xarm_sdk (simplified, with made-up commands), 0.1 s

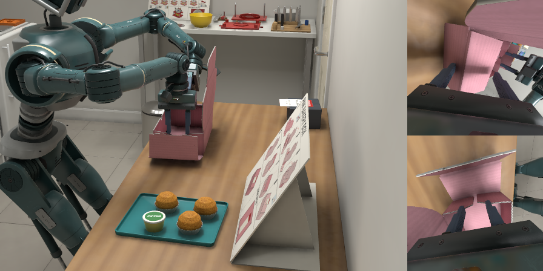R 444 -124 87, 1 0 -100, -100 -3 -1, 46. L 436 103 100, 1 -73 -68, 2 -68 73, 86. Base. Camera 762 -1705 723, -14 92 -38, 99 15 0
right.set_servo_cartesian([443.9, -123.5, 86.8, -179.4, -0.1, -88.0])
right.set_gripper_position(359)
left.set_servo_cartesian([435.9, 102.8, 100.3, 132.7, 0.2, 1.3])
left.set_gripper_position(666)
base.move(0.0, 0.0, 0.0)

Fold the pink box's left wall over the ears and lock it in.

right.set_servo_cartesian([442.3, -123.6, 78.1, -180.1, -0.1, -87.9])
right.set_gripper_position(365)
left.set_servo_cartesian([437.2, 100.9, 82.7, 139.8, 0.3, 1.4])
left.set_gripper_position(596)
base.move(0.1, -0.1, 0.0)
